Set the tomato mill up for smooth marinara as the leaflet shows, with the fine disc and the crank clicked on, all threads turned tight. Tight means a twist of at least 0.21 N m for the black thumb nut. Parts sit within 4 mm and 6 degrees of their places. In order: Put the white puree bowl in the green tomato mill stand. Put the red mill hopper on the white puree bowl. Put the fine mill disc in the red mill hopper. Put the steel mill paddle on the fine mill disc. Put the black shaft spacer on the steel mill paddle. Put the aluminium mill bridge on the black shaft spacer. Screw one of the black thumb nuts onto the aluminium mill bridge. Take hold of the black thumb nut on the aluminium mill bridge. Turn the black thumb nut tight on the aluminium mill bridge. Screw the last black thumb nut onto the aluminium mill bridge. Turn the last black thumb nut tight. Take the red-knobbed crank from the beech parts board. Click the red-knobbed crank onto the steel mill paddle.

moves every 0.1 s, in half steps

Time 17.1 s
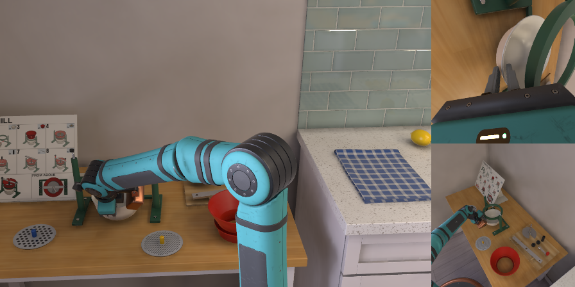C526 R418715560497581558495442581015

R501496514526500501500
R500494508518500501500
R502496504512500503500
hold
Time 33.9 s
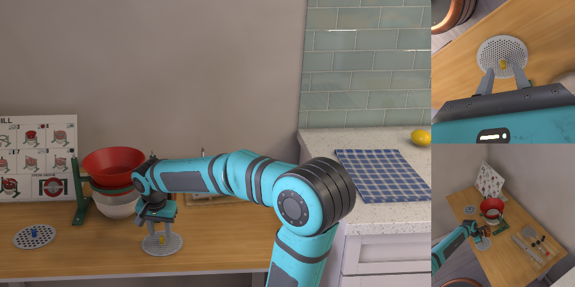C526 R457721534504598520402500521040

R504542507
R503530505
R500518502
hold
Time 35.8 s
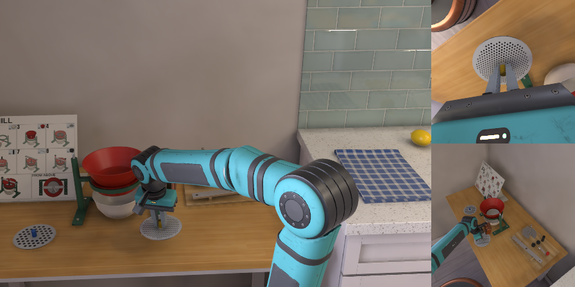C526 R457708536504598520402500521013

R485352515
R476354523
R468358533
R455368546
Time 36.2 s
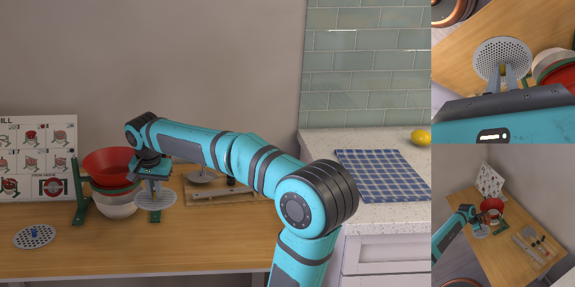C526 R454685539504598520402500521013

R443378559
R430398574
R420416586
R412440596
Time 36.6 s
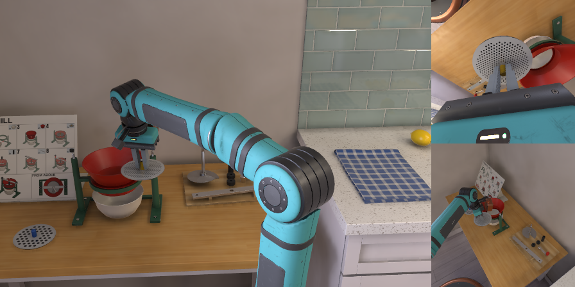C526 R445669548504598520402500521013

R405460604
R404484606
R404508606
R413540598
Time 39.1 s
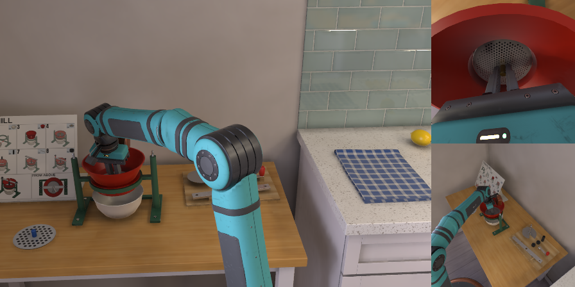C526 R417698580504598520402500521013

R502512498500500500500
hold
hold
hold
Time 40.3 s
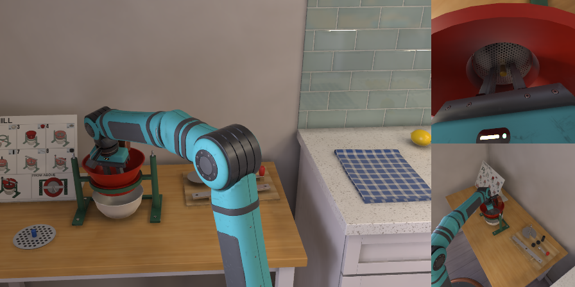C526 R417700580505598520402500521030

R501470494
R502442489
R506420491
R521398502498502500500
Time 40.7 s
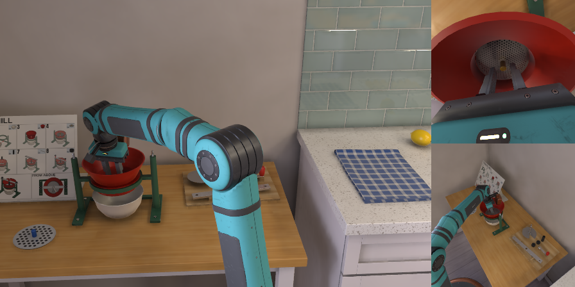C526 R417694579505598520402500521030

R539388520496506501500
R563392544494508501500
R581406560492510502510
R597430572492510502500
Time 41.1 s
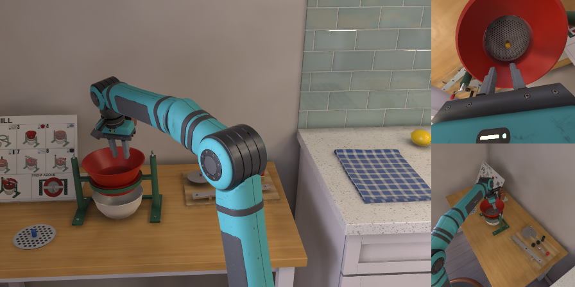C526 R423678583505598518403500524030

R604450579490512502500
R611474582490512503500
R613492585491514505500
R615512584490514503500
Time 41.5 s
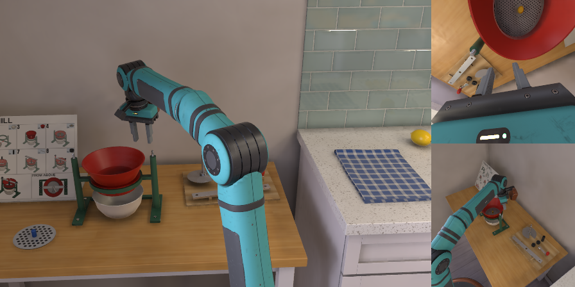C526 R442671597504599511405500531040

R614524581490514503500
R613538577491514503500
R614546573491514503500
R614550572493512503500
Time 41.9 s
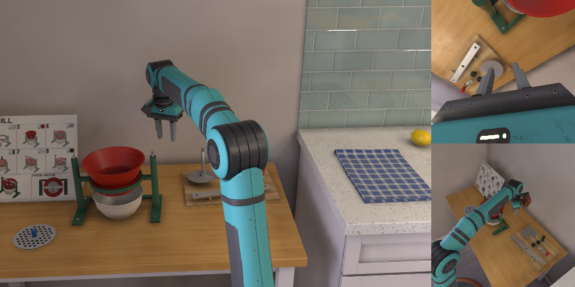C526 R460676610502600505408500538040

R613552570493512503500
R609548566494510502500
R604542561495508502500
R587530548496506502500
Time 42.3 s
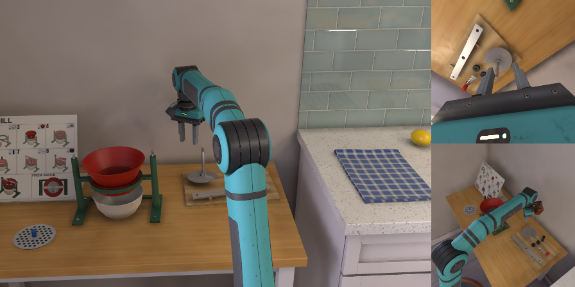C526 R477685622500600501410500544040

R567520537
R543510523
R527504513
R514500506
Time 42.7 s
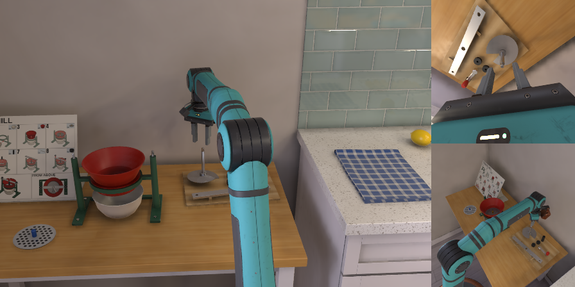C526 R486688627500600500411500545040

hold
hold
hold
hold
R501510497
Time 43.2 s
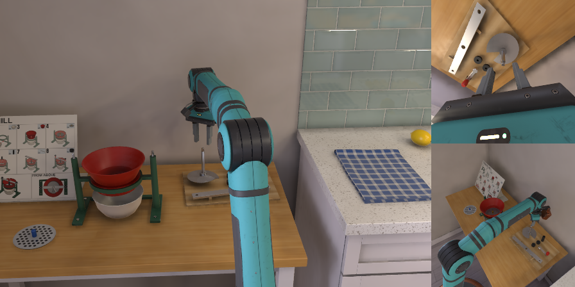C526 R487688627500600500411500545040

R501524497
R501548497500502500500
R499566498
R499570498
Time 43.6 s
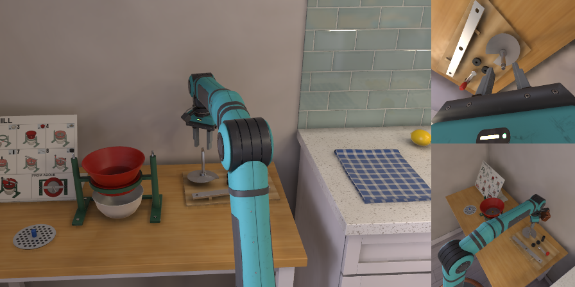C526 R487694627500600500411500545040

R499564498
R501544497
R501528497
R501514497
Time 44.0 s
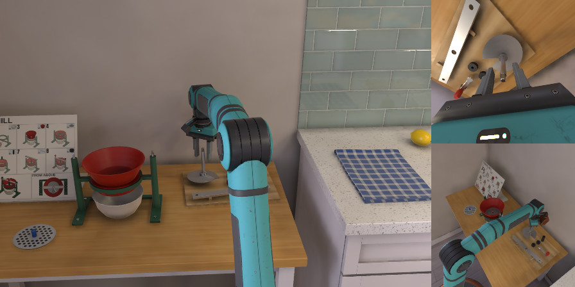C526 R487703627500600500411500546040

hold
hold
R500496500500500500460
hold
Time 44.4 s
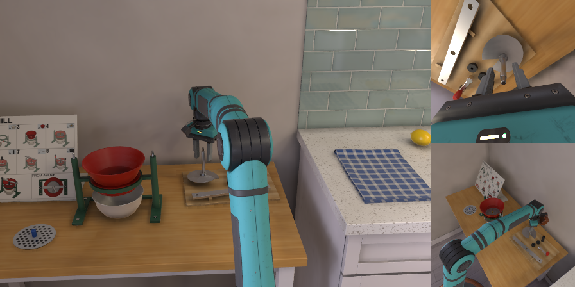C526 R487704627500600500411500546040

hold
R501498497
hold
hold
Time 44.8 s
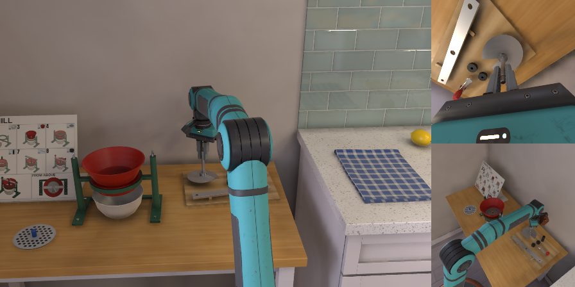C526 R487704627500600500411500546011

hold
hold
R501486497
R499472498
R499450498
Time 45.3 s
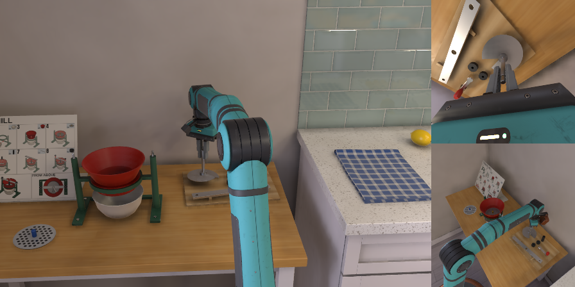C526 R487702627500600500411500546011

R498432496
R490408489500506500500
R477388482500514500500
R463374472500524500500
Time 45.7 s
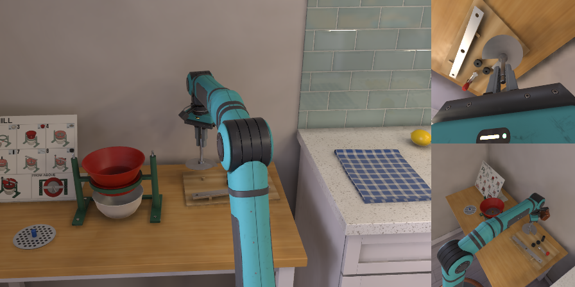C526 R485688626500600500413500549011

R449370464500532500500
R439372457500536500500
R432376451500540500500
R424384447500542500500
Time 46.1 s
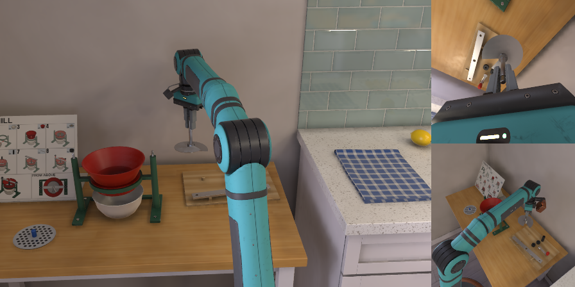C526 R476668619500600500425500566011

R419390443500546500500
R413398439501546501500
R407404435501548501500
R404412431502548501500
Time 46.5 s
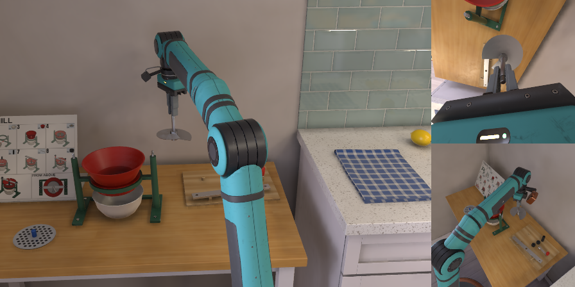C526 R461652610500600501445500583011

R398422427500548500500
R392436424499548502500
R388450421499546502500
R385468419499546502500
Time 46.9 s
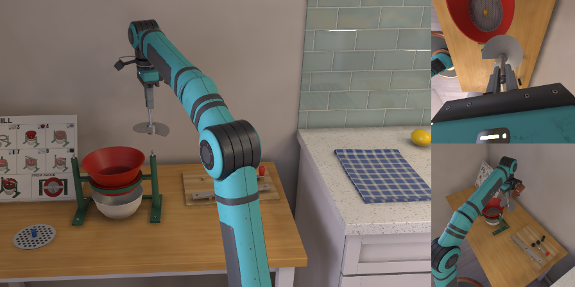C526 R444642598500600501469499595011

R385488418500544500500
R386514419500542500500
R392540424500538500500
R407570434500534502500
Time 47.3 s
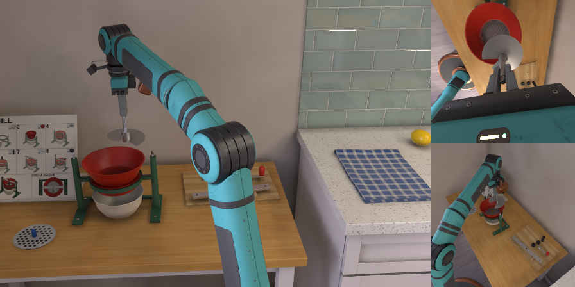C526 R427643587501600501489499599011

R427592448498528502500
R456600465498518502500
R478596482
R494580492
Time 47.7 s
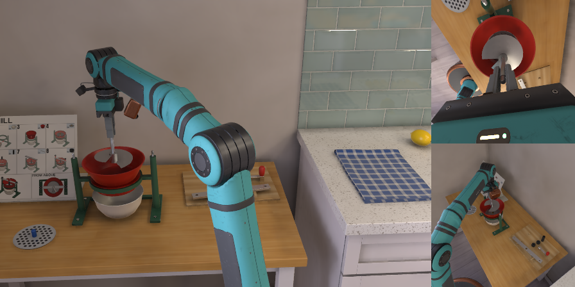C526 R417660580500600500502500600011

R500564498
R502546500
R502528500
R504514498
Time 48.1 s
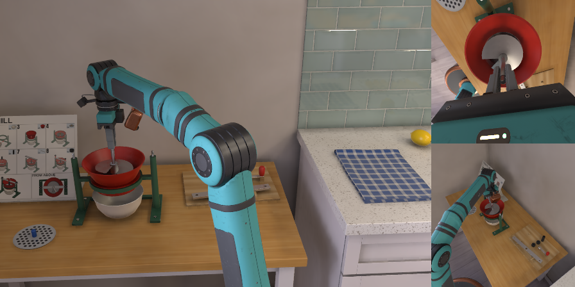C526 R417669580500600500502500600011

hold
hold
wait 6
R504502500
R504510500
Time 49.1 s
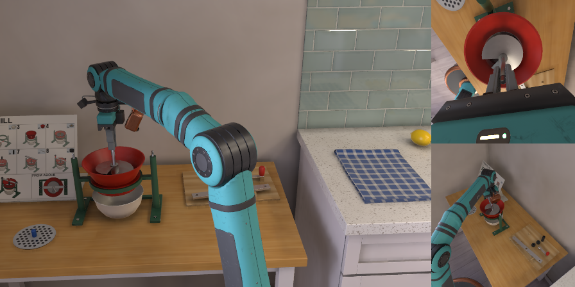C526 R417669580500600500502500600011

R504518500
R502522498
R502524498
R502524498
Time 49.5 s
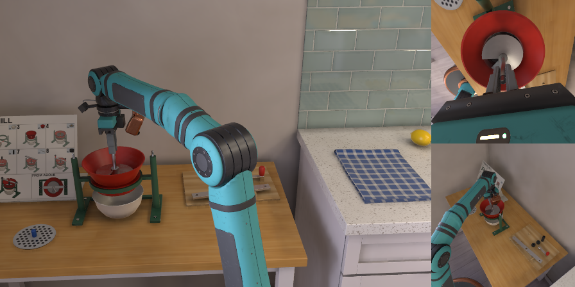C526 R417673580500600500502500600011

R502526498
R502526498
R502524498
R502516498
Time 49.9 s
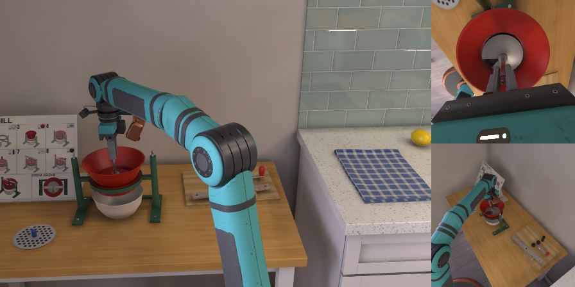C526 R417678580500600500502500600011

hold
hold
hold
hold
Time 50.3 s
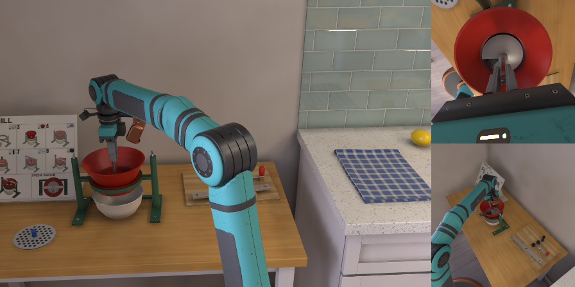C526 R417679580500600500502500600011

R504498500502500500524
hold
hold
R502498498
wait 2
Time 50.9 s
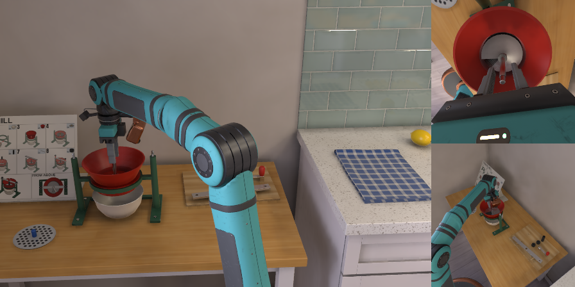C526 R417679580500600501502499600035

R502484498
R502468498
R502442498
R504424498
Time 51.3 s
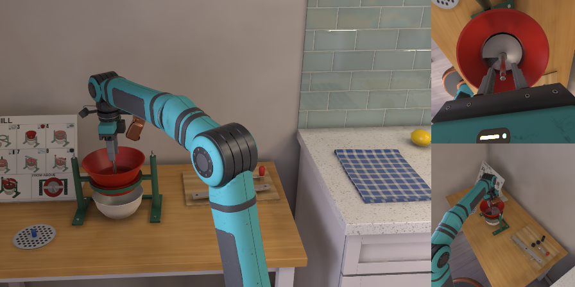C526 R417676580500600501502499600035

R510418504
R522422512
R551438529
R581454548
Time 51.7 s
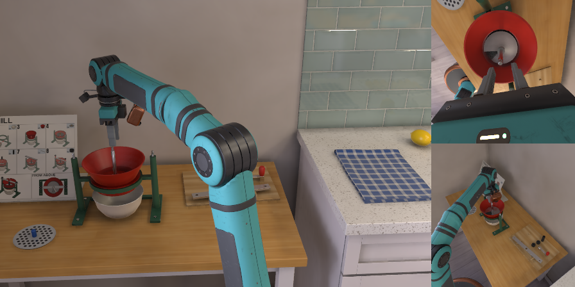C526 R419665581500600501502499600035

R605476564498498500500
R619494572500498500510
R623510576500496500500
R625522574
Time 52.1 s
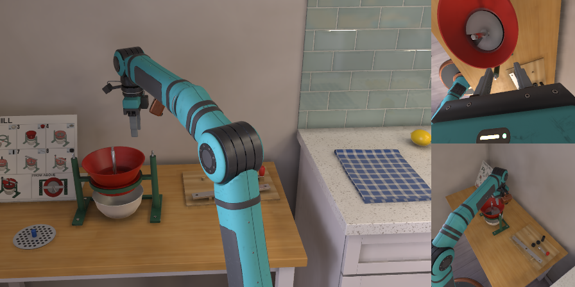C526 R437661593500600500501500600045

R625532575
R622540574500498500500
R620546572
R618552570500496500500
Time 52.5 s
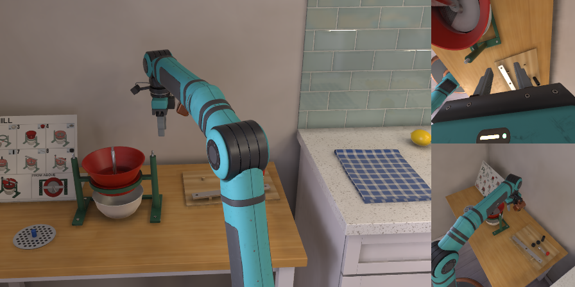C526 R457667605499600500499500600045

R616558569
R613562569502496498500
R611564568
R611568568502496498500
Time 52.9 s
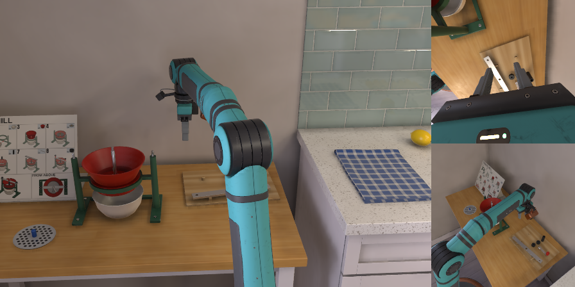C526 R475677616499600500497500600045

R608572567
R608574567
R608574564500498500500
R606576564
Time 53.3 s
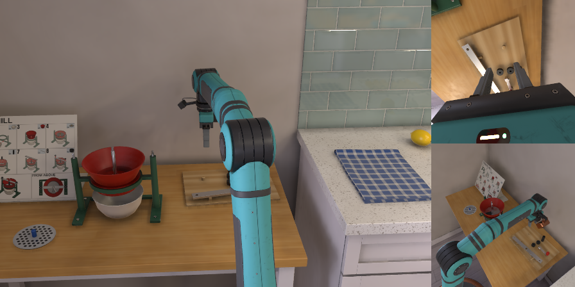C526 R493690627499600500496500600045

R602572562
R593568558502498498500
R578556548
R558542535
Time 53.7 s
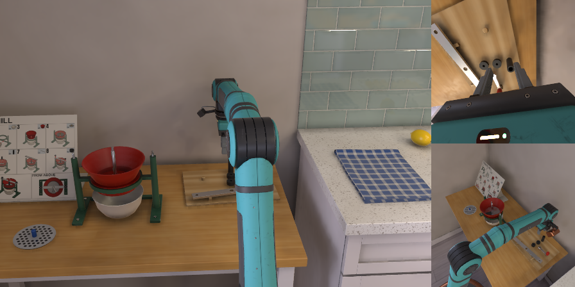C526 R508701637499600500495500600045

R539526522
R523514513
hold
hold
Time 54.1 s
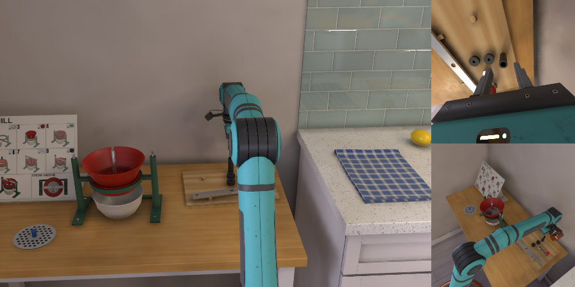C526 R513705641500600500495500600045

R500498498
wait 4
R496498498
hold
hold
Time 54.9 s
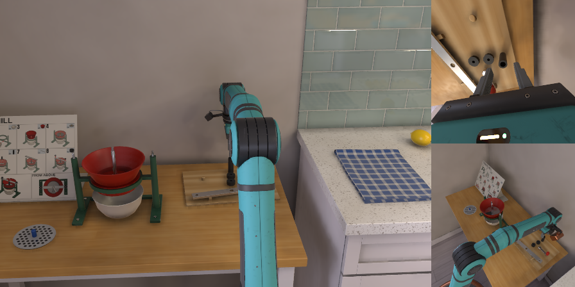C526 R513705641500600500495500600045

hold
hold
R498506498
R498518498
R498538498
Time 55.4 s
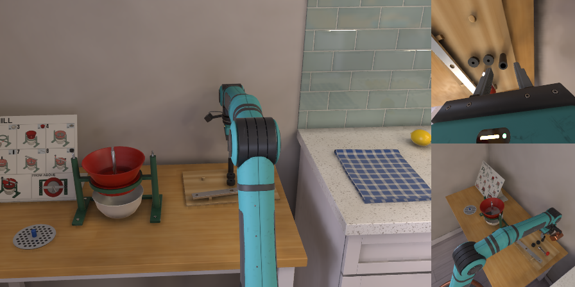C526 R513706641500600500495500600045

R500554498
R500556498
R500548498
R500532498500500500500
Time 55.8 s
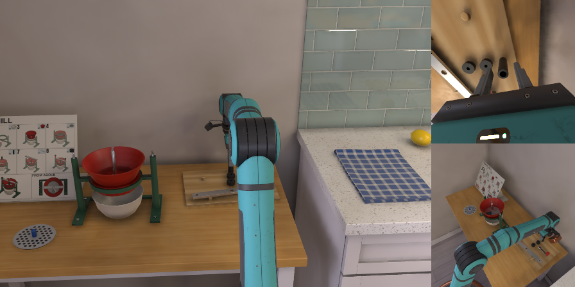C526 R513716641500600500495500600045

R500520498
hold
R498504498
hold
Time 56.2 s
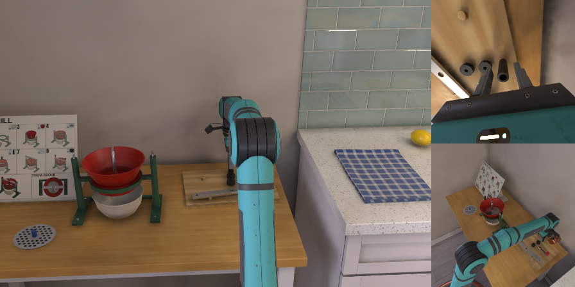C526 R513718641500600500495500600045

R498498498500500500460
R500498498500500500460
R500498498500500500469
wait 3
R500484498
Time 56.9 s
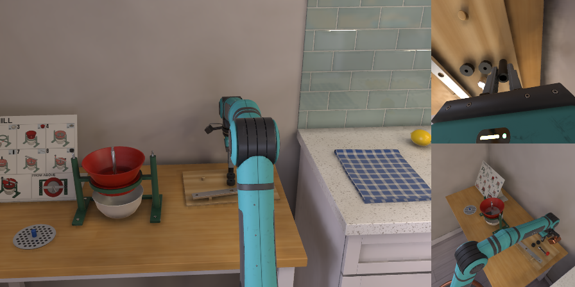C526 R513718641500600500495500600020

R498470498
R496450496
R490434491
R471418480
